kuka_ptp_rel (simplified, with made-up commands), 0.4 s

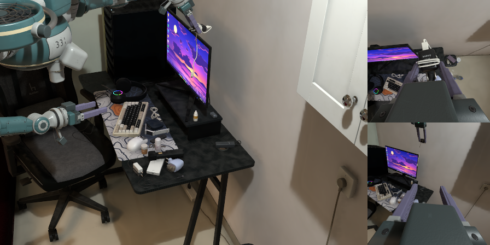R joints 19 60 -71 122 -156 -10 -172, 259 -6 1297, 38 92 -14, 93 -37 9, 54. L joints 69 73 -47 68 58 -84 34, 394 563 1402, 36 36 -86, 71 -71 0, 47. Torso joints 929. Camera 1054 -1221 2156, -31 78 -54, 92 38 3

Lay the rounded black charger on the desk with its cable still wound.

L: GRIP(38.3)
